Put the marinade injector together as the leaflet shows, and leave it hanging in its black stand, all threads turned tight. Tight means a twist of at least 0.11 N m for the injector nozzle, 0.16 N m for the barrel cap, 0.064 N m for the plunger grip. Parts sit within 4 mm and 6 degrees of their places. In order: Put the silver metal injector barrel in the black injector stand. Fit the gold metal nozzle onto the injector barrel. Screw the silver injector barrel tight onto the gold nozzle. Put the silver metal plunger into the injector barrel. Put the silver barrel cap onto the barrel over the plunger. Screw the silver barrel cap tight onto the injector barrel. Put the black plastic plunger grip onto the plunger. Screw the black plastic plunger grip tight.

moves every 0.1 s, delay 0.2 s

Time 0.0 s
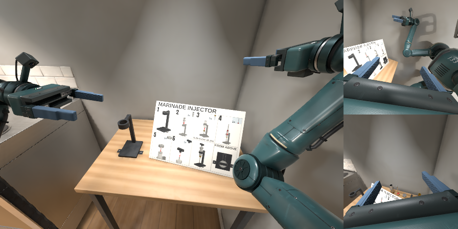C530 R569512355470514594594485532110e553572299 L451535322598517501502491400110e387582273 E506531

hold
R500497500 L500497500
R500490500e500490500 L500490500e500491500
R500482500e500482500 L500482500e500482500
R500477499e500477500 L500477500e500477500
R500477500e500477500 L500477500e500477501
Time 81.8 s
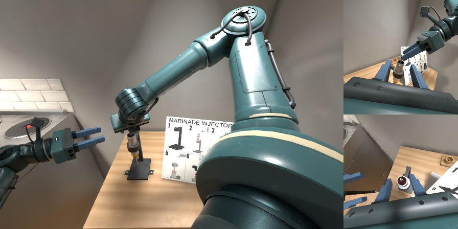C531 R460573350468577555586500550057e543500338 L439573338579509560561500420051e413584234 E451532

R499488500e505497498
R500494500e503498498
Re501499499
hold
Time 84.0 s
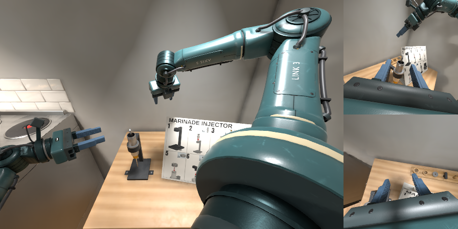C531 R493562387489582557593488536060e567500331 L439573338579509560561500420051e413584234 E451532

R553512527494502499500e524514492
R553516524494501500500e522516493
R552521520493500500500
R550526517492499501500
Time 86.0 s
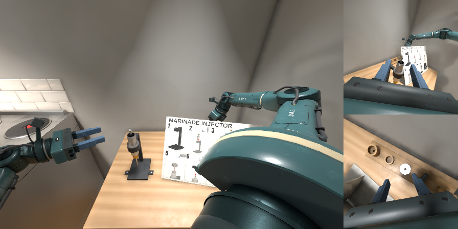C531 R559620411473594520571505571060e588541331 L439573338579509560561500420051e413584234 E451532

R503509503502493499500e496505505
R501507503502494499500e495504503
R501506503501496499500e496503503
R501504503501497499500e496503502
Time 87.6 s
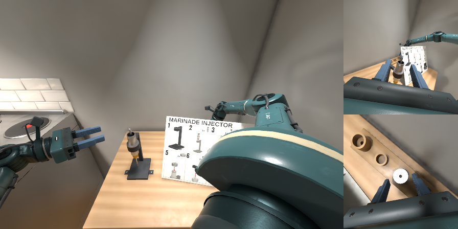C531 R558637417472594520560500580060e577550339 L439572338579509560561500420051e413584234 E451532

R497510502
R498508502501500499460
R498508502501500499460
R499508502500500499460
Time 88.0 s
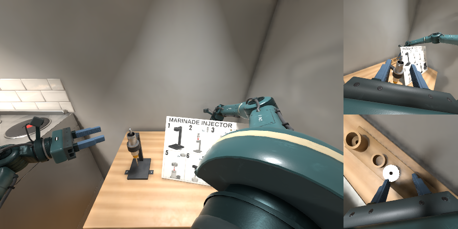C531 R557640418472594520560501580055e575553341 L439572338579509560561500420051e413584235 E451532

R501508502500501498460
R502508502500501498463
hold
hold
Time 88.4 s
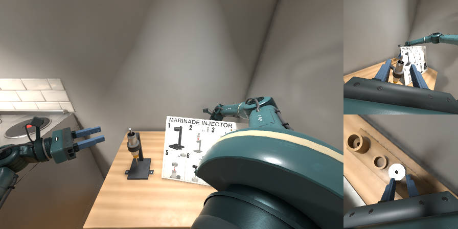C531 R556640418471594520560501580024e575553341 L439572338579509560561500420051e413584235 E451532

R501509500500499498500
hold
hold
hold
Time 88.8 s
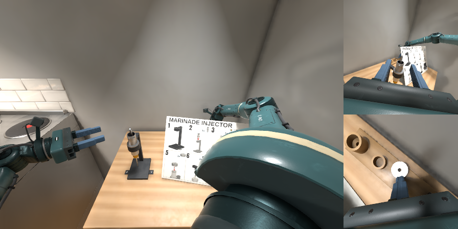C531 R556640418472593521560500580000e575553341 L439572338579509560561500420051e413584235 E451532

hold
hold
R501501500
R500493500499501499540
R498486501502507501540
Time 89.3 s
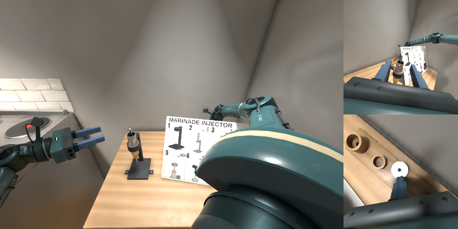C531 R556640419472593522560500580000e575553341 L439572338579509560561500420051e413584235 E451532

R496482502505512504540
R496485502505514506540
R496490502505514506537
R497494502504511504500
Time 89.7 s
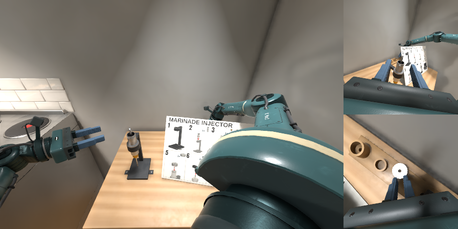C531 R556635418472592527567499574020e580549338 L439572338579509560561500420051e413584234 E451532

R498496501503507502500
hold
hold
R500500500
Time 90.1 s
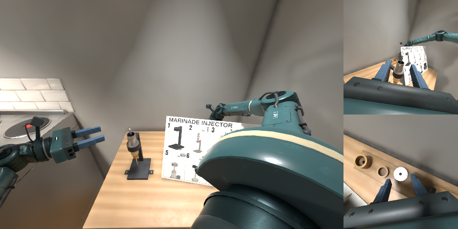C531 R554632419472588537579499562057e584545335 L439572338579509560561500420051e413584234 E451532

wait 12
Re500499500
Re500499500
Re500500500
Re500500500
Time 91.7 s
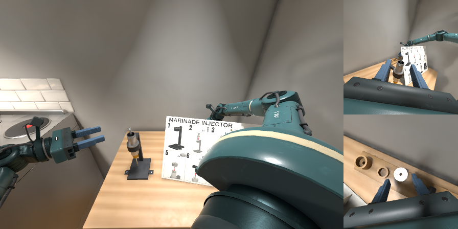C531 R554632419471588537579499562057e584545335 L439572338579509560561500420051e413584234 E451532

Re500500500
R501500500e500500500
Re500500500
Re500500500
Re500500500
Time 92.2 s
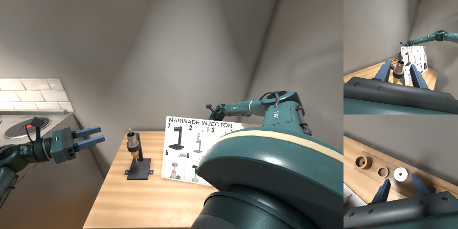C531 R554632419471588537579499562057e584545335 L439572338579509560561500420051e413584234 E451532

Re500500500
Re500500500
Re500500500
Re500500500
Re500500500
Re480473514
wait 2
R486500503500498500500
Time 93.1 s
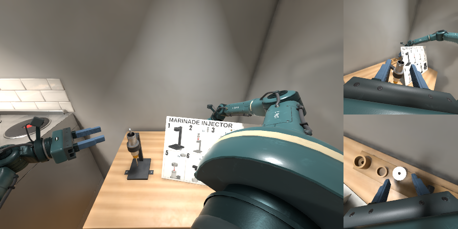C531 R557632419472588537580500560057e584545335 L439572338579509560561500420051e413584234 E451532

hold
R476505502
hold
hold
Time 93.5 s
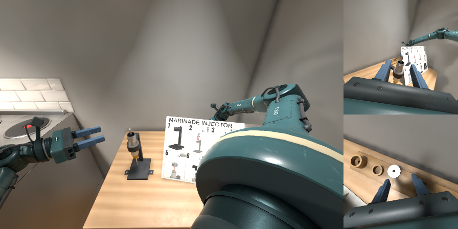C531 R560630419473588539581499559057e584541335 L439572338579509560561500420051e413584234 E451532

hold
hold
R498501500500501500500
R497499506500511500500
